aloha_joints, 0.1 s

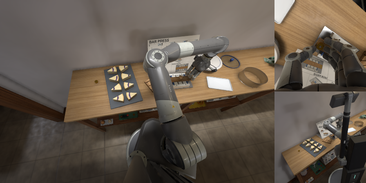R joints -42 75 -88 96 43 105 128, 629 -73 97, 0 1 -100, -82 57 0, 23, tips 0 -25 176, 30 20 178, 0 21 178, -30 20 178. Torso joints 785. Base. Camera 1 179 755, 44 16 -88, 34 -94 0
[-0.728, 1.313, -1.538, 1.679, 0.744, 1.835, 2.233, 0.15, 0.000, -0.025, 0.176, 0.030, 0.020, 0.178, 0.000, 0.021, 0.178, -0.030, 0.020, 0.178, 0.785, 0.000, 0.000, 0.000]

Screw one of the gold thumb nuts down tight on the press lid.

[-0.730, 1.328, -1.549, 1.680, 0.749, 1.848, 2.207, 0.14, 0.000, -0.024, 0.176, 0.030, 0.020, 0.178, 0.000, 0.020, 0.178, -0.030, 0.020, 0.178, 0.786, 0.000, 0.000, 0.000]
